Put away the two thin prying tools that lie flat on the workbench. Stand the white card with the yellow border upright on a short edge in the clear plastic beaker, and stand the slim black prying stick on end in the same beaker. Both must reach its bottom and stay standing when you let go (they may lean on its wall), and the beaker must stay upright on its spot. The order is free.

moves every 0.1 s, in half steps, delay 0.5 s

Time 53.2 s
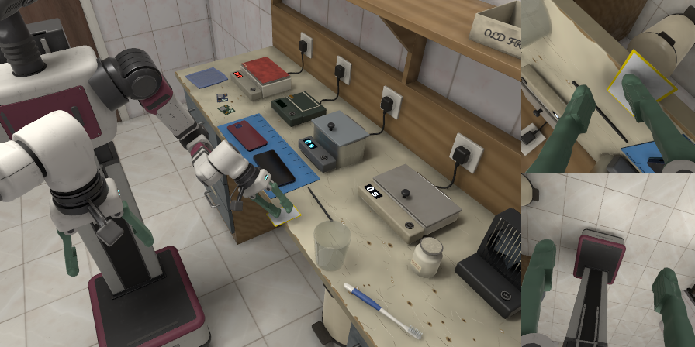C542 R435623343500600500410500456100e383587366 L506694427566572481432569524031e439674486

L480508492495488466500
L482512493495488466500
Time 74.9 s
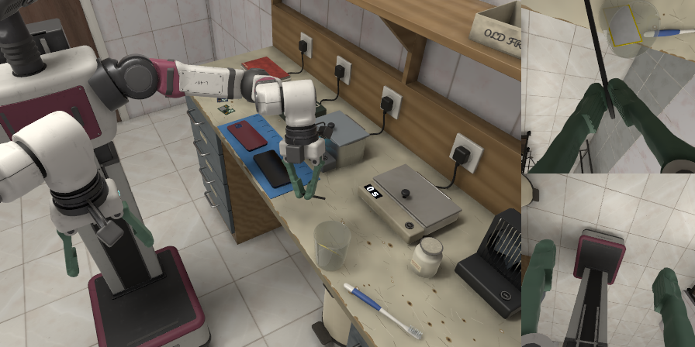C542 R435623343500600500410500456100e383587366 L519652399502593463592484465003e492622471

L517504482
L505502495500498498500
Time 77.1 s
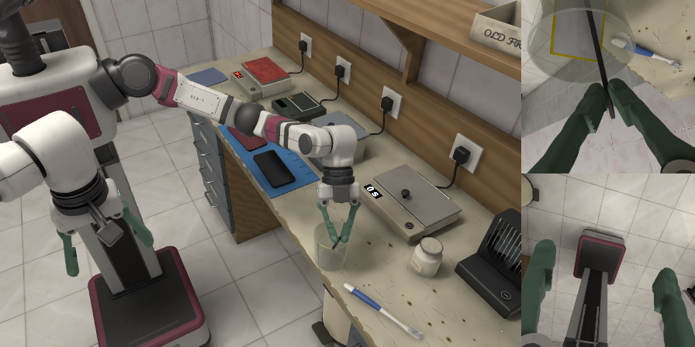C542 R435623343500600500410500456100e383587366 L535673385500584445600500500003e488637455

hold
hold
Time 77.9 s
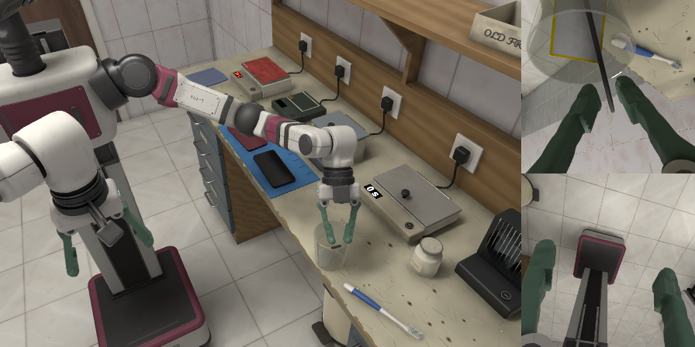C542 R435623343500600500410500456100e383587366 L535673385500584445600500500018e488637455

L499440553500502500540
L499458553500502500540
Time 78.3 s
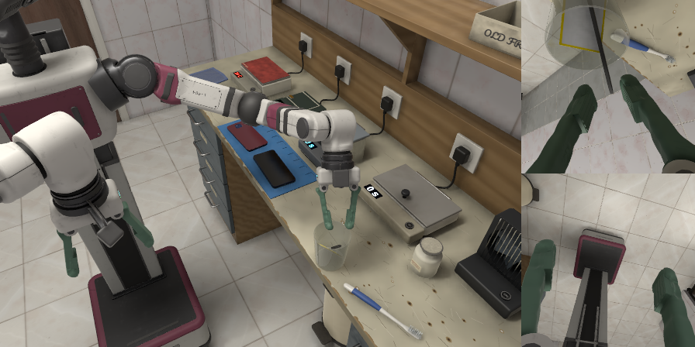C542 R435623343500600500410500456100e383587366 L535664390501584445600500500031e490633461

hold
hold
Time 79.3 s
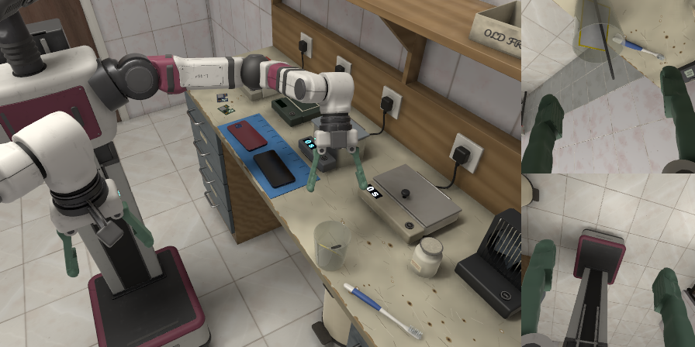C542 R435623343500600500410500456100e383587366 L535652404500584445600500500100e492617478

hold
hold
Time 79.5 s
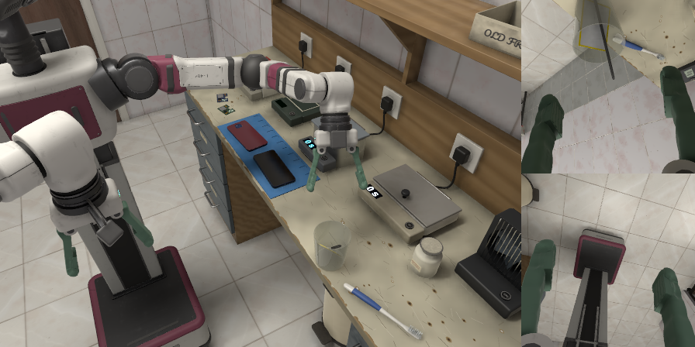C542 R435623343500600500410500456100e383587366 L535652404500584445600500500100e492617478

hold
hold
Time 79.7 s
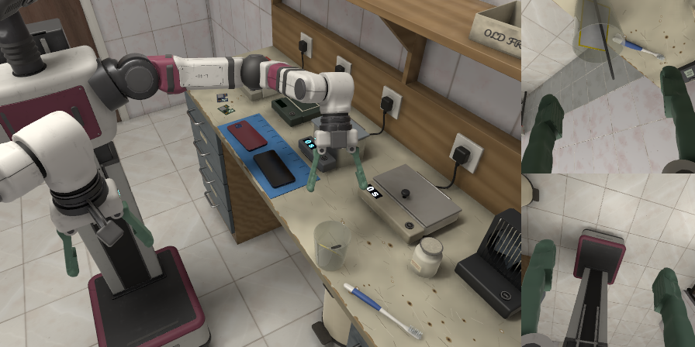C542 R435623343500600500410500456100e383587366 L535652404500584445600500500100e492617478

hold
hold
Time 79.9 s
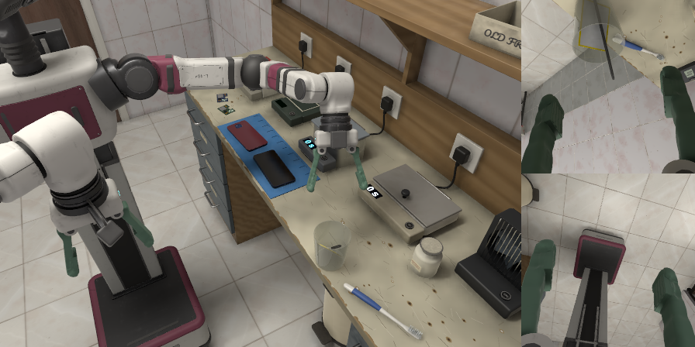C542 R435623343500600500410500456100e383587366 L535652404500584445600500500100e492617478

hold
hold
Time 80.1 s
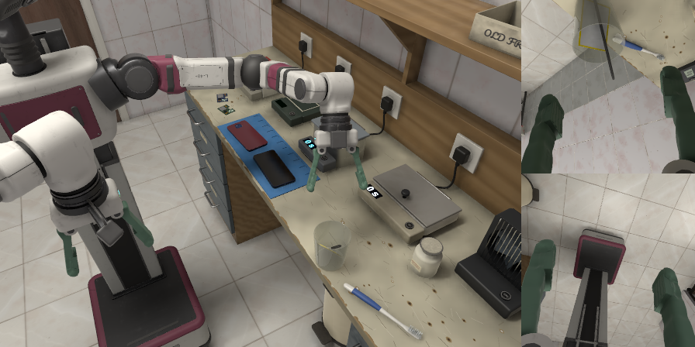C542 R435623343500600500410500456100e383587366 L535652404500584445600500500100e492617478

done
